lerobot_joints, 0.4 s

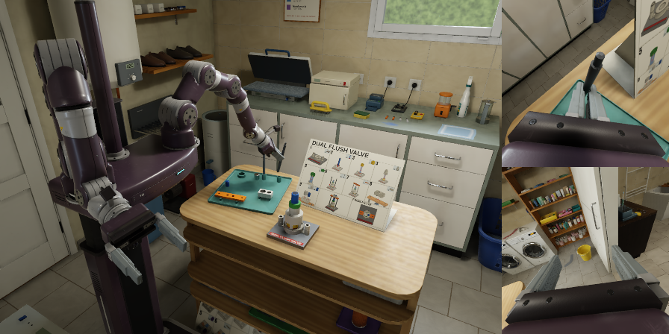R joints 31 -5 46 127 -24 -61 -169, 447 -331 1277, 94 -16 -31, -20 -98 -9, 94. L joints 84 47 56 51 122 24 14, 193 722 994, 41 55 -73, 62 -75 -22, 10. Torso joints 925. Base. Camera 874 -706 1746, -45 77 -45, 86 50 -1
{"right_j1.pos": 31.3, "right_j2.pos": -4.8, "right_j3.pos": 45.7, "right_j4.pos": 126.9, "right_j5.pos": -23.5, "right_j6.pos": -60.7, "right_j7.pos": -169.1, "right_grip.pos": 100, "left_j1.pos": 84.2, "left_j2.pos": 46.9, "left_j3.pos": 56.2, "left_j4.pos": 51.4, "left_j5.pos": 121.7, "left_j6.pos": 24.5, "left_j7.pos": 13.6, "left_grip.pos": 11, "t1.pos": 924.8, "forward.pos": 0.0, "left.pos": 0.0, "turn_left.pos": 0.0}

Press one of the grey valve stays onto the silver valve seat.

{"right_j1.pos": 31.3, "right_j2.pos": -4.8, "right_j3.pos": 45.7, "right_j4.pos": 126.9, "right_j5.pos": -23.6, "right_j6.pos": -60.7, "right_j7.pos": -169.1, "right_grip.pos": 100, "left_j1.pos": 80.2, "left_j2.pos": 44.3, "left_j3.pos": 48.2, "left_j4.pos": 62.0, "left_j5.pos": 90.7, "left_j6.pos": 22.3, "left_j7.pos": 7.3, "left_grip.pos": 0, "t1.pos": 924.8, "forward.pos": 0.1, "left.pos": 0.0, "turn_left.pos": 0.0}
